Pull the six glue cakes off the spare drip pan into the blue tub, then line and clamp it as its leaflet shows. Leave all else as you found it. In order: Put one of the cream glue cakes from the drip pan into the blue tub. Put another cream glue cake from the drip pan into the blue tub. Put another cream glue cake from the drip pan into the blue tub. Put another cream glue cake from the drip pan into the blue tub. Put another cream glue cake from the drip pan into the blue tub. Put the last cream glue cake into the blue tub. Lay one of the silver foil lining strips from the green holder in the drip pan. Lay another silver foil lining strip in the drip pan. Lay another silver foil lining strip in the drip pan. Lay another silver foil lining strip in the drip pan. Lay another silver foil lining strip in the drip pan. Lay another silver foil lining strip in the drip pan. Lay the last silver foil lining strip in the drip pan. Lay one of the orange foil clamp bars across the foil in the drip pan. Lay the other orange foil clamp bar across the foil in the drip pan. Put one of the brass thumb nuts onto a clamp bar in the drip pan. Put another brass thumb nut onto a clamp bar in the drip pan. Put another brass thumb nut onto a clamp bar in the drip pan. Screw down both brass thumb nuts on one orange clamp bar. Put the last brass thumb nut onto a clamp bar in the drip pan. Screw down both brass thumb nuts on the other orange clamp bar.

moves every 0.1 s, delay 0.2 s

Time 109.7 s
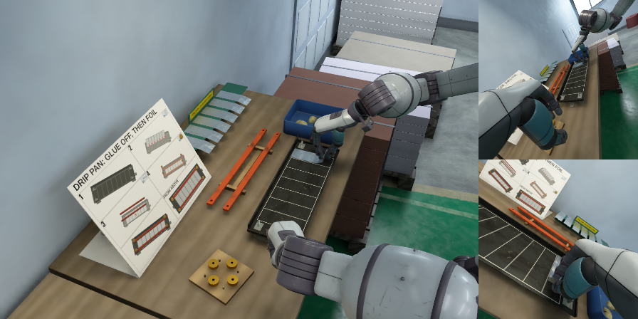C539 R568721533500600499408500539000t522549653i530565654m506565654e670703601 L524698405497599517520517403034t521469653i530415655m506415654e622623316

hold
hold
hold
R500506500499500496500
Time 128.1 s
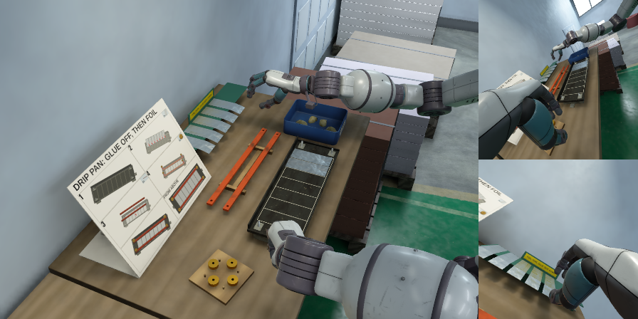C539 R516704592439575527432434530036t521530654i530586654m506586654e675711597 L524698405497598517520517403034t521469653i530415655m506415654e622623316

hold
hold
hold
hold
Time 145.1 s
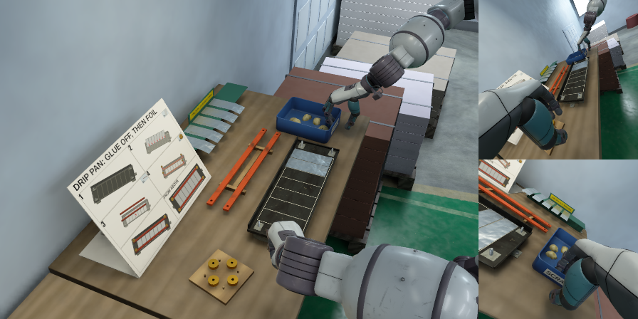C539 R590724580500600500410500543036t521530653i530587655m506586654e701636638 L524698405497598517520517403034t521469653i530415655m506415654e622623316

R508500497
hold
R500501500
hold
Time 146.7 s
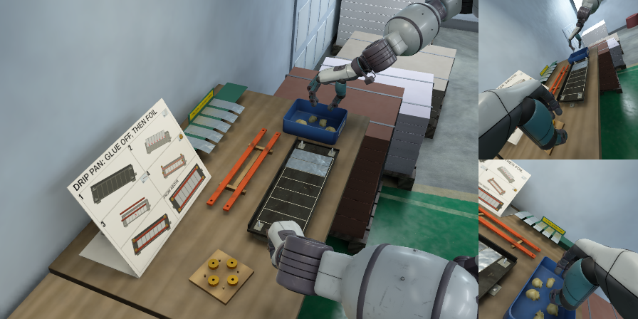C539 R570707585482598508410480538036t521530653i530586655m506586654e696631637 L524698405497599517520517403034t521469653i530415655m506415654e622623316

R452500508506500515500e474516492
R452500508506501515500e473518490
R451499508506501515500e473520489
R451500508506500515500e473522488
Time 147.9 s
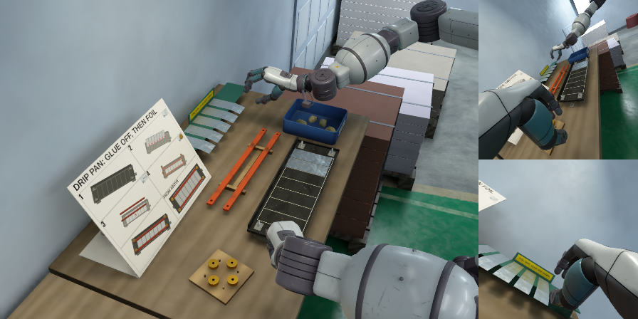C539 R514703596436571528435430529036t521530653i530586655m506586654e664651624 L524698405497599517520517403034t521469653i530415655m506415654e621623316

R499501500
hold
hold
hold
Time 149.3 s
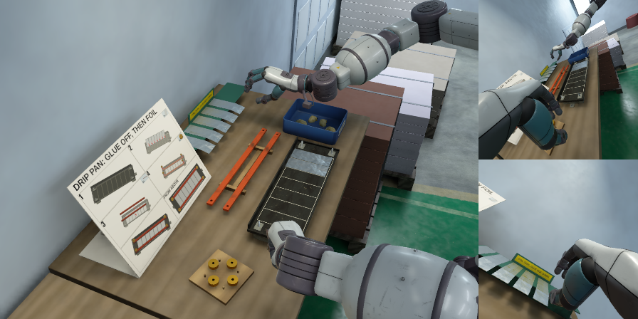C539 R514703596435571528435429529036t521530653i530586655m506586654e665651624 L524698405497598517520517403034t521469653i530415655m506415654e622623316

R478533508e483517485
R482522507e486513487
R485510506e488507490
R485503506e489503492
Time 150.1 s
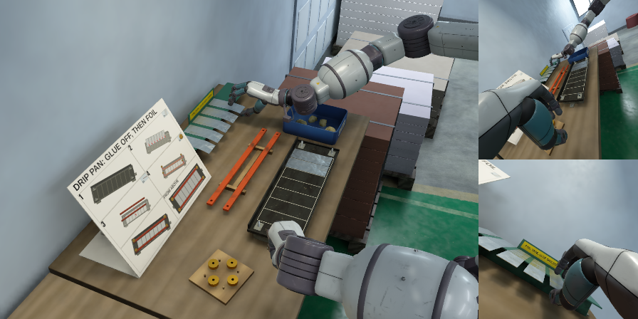C539 R499721602435571528435429529035t521530653i530586655m506586654e653661615 L524698405497599517520517403034t521469653i530415655m506415654e622623316

R504495499t500504500i500494500m500495500
R503494499i500494500m500495500
R502495499t500504500i500494500m500495500
R502495499t500504500i500494500m500495500
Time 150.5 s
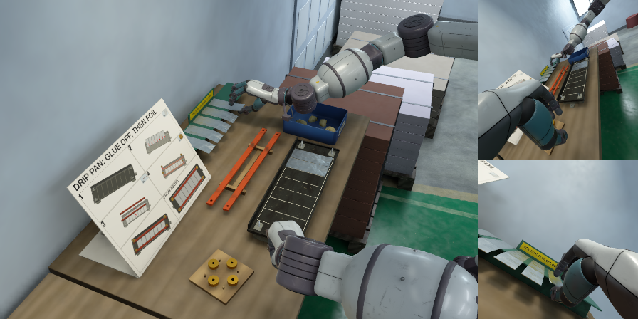C539 R499719602435571528435429529022t521537653i530578655m506580654e653660616 L524698405497598517520517403034t521469653i530415655m506415654e621623316

R503495499t500504500i500494500m500495500
R503495499t500504500i500494500m500495500
R503496499t500504500i500493499m500495500
Rt500504500m500495500
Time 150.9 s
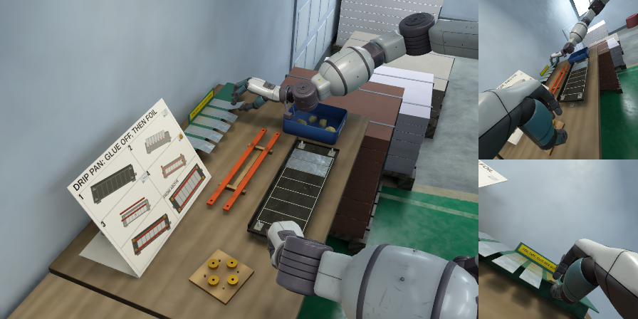C539 R500716602435571528435429529011t522541653i530571655m506574654e654659617 L524698405497598517520517403034t521469653i530415655m506415654e621623316

R500499500t500504500m500495500
Rt500505500i500499500m500495500
Rt500505500i500501500
Ri500499500m500499500
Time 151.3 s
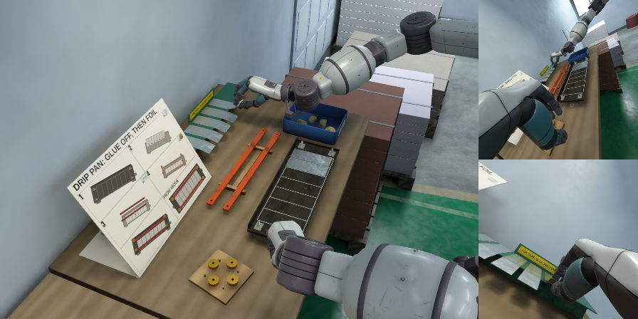C539 R501715601435571528435429529001t522545653i530565654m506567655e655658617 L524698405497598517520517403034t521469653i530415655m506415654e622623316

Rt500505498i500496499m500498499
Rt501509497i499493498m500496498
Rt501512495i499491496m500495497
R500497500
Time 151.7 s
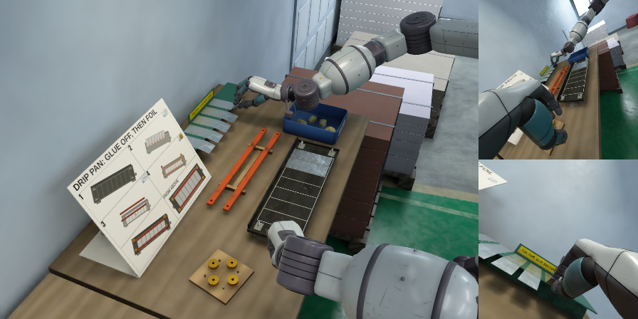C539 R501715601435571528435429529000t522547654i530566655m506566655e655658617 L524698405497598517520517403034t521469653i530415655m506415654e622623316

R502479499t501513496i500492497m501495498e502485505
R505459498e505474510
R507448495e508470511
R511451492e509473510
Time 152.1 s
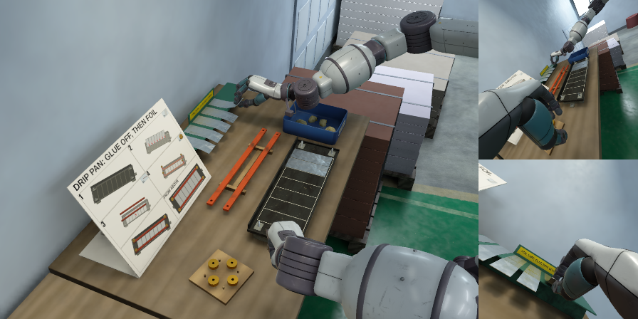C539 R501712601435571528435429529000t521548653i529564654m505565654e655656618 L524698405497599517520517403034t521469653i530415655m506415654e622623316

R511460486e506478507
R513475477e504486505
R515487466e500495501
R518494459e498499499
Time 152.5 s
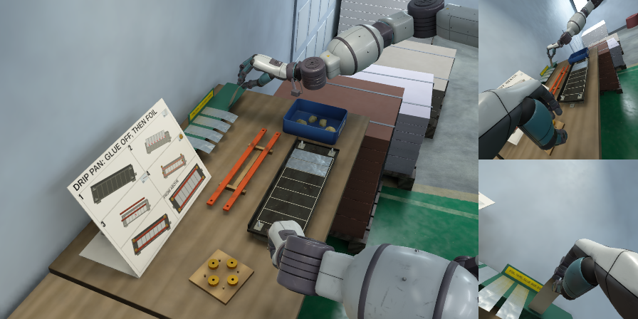C539 R505692598435570528436429529000t522548653i530564654m506565655e659645622 L525698405497598517520517403034t521469653i530415655m506415654e622623316

R522498454e494501496
R523500453e492503495
R522500452e490504493
R521502452e487506491
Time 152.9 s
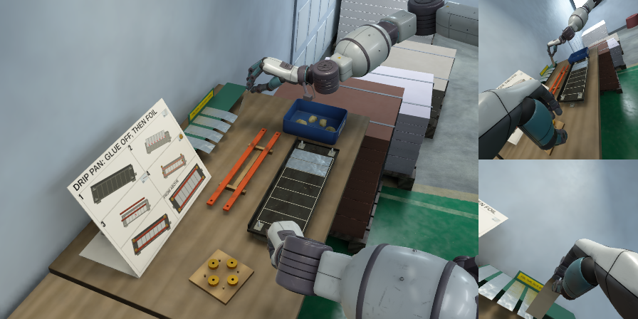C539 R513688581435571528436429529000t522548653i530564654m506565655e658644622 L524698405497598517520517403034t521469653i530415655m506415654e621623316

R521501452e485506489
R522503452e483507488
R522501451e481507486
R522501451e479508483
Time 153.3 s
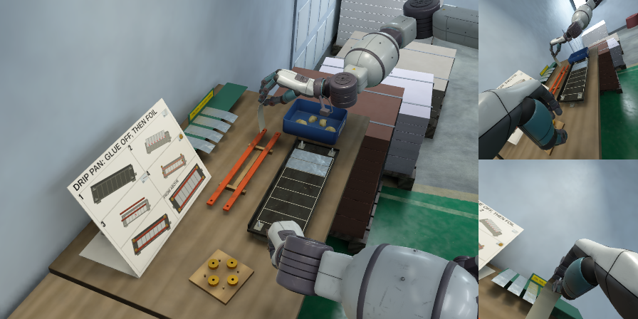C539 R523688560435571528435429529000t522548653i530564654m506565655e654646619 L524698405497598517520517403034t521469653i530415655m506415654e621623316

R522500452e478508481
R521501452e477509479
R520503454e477511478
R519503458e477510477
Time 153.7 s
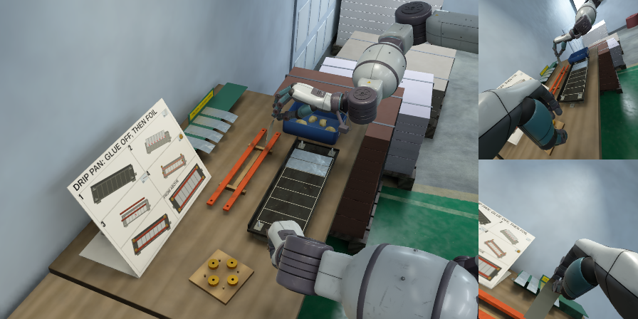C539 R532688539435570528436429529000t522548653i530564654m506565655e645649613 L524698405497599517520517403034t521469653i530415655m506415654e622623316

R517505465e481510480
R513505474e486509484
R508507484e491507489
R505509491
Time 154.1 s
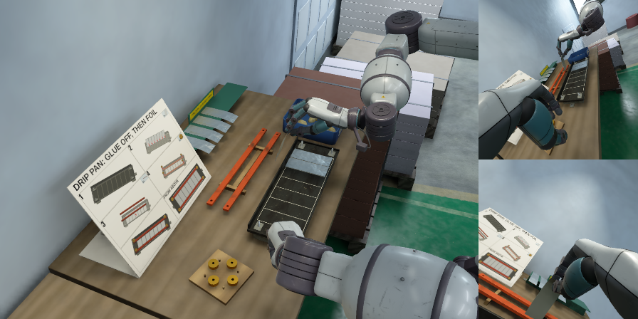C539 R540690522435571528435429529000t522548653i530564654m506565655e636653604 L524698405497599517520517403034t521469653i530415655m506415654e621623316

R503509496
R503509498
hold
R500502500
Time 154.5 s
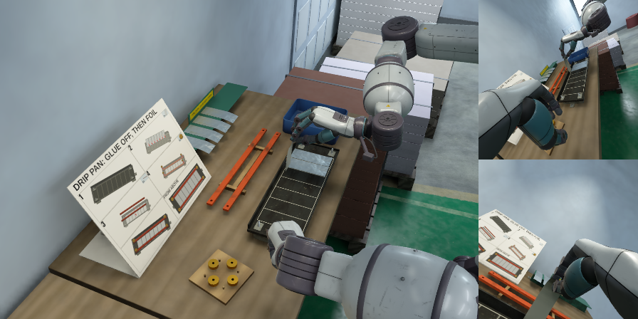C539 R543693517435571528435429529000t522548653i530564654m506565655e634656601 L524698405497598517520517403034t521469653i530415655m506415654e621623316

hold
hold
hold
R499507500
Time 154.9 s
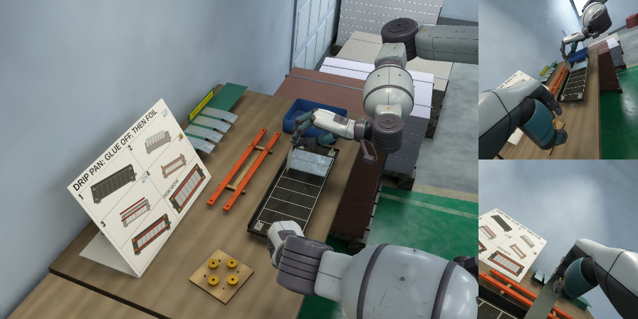C539 R543694516435571528435429529000t522548653i530564654m506565655e634657600 L524698405497598517520517403034t521469653i530415655m506415654e622623316

R499515499501499499500e501504499
R506518497500499496500e501505499
R513516494498499494500e502507500
R517517492496500491500e503509501
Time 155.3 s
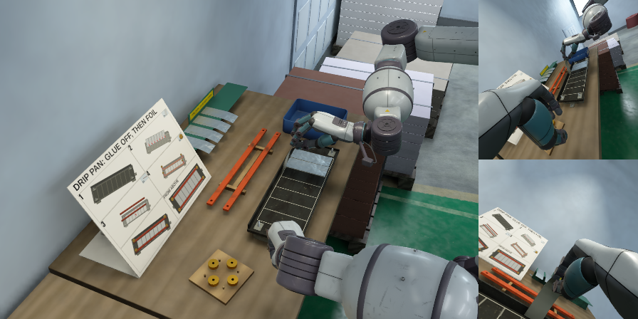C539 R543698516436571528435430528000t522548653i530564654m506565655e634659600 L524698405497598517520517403034t521469653i530415655m506415654e622623316

R517515493495500489500e503506501
R515515494494500487500e504505501
R513516495494500485500e504506502
R510515496494500484500e503504502
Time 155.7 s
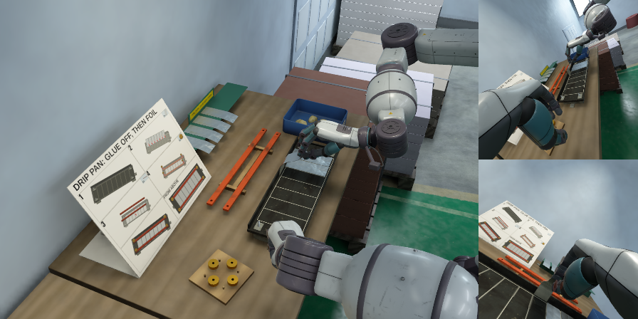C539 R550705513445580524427440531000t522548653i530564654m506565655e635661600 L524698405497598517520517403034t521469653i530415655m506415654e622623316

R509516496493500484500e503503502
R507514497493500484500e503502502
R505513498493500484500e503502502
R503512499493500484500t502513496e502501501
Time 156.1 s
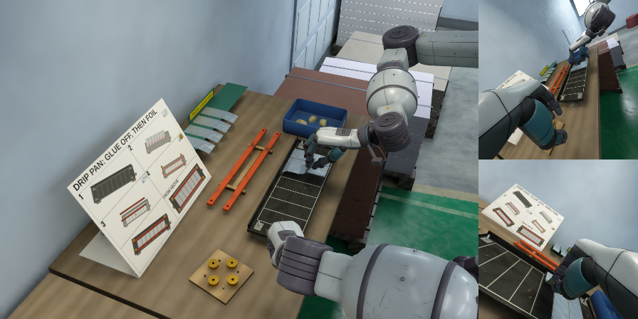C539 R556713511464592516415461536000t522548653i530564654m506565655e637664601 L524698405497598517520517403034t521469653i530415655m506415654e622623316

R501511500493500484500e501500501
R500511500493500484500e500501500
R499510500493500485500e500501500
R500509500494500487500
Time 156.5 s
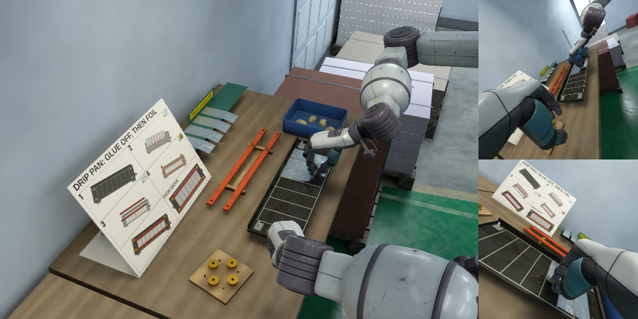C539 R558719510487599506409486538000t522548653i530564654m506565655e638664601 L524698405497598517520517403034t521469653i530415655m506415654e622623316

R501509500496500490500
R501508499498500495500
R501505499t501509497i500493498m500497498
R502503499t501503499i500498499m500499499
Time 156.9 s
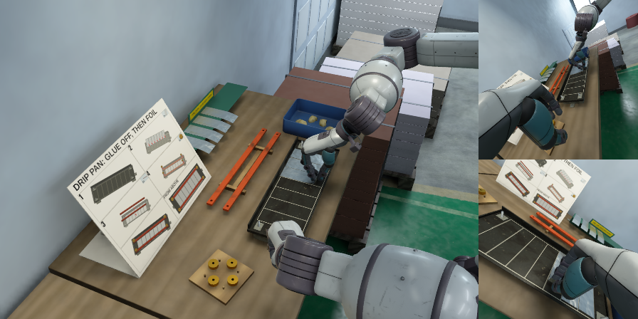C539 R559723509507600497408507539000t522548653i530565655m506565655e637665601 L524698405497599517520517403034t521469653i530415655m506415654e622623316

R503503498t500500499i500501500m500501500
R504503498t499500500
R505503497t500499500i500501500m500501500
R506503497i500501500m500501500
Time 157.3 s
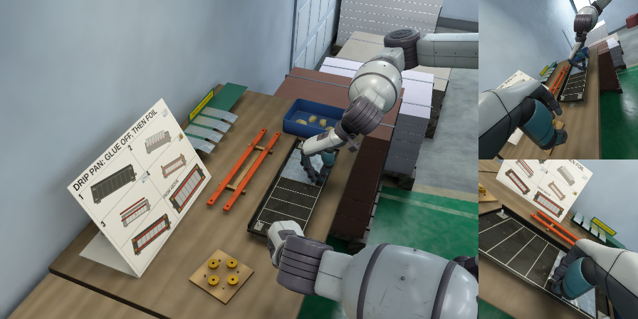C539 R559724509507600496408508539000t522547654i530565655m506565655e638666601 L524698405497598517520517403034t521469653i530415655m506415654e621623316

R506503497t500497500i500503500m500503500
R506502497t500493500i500509500m500508500
R506502497t500489499i500514500m500512500
Rt500484499i500516499m500512500
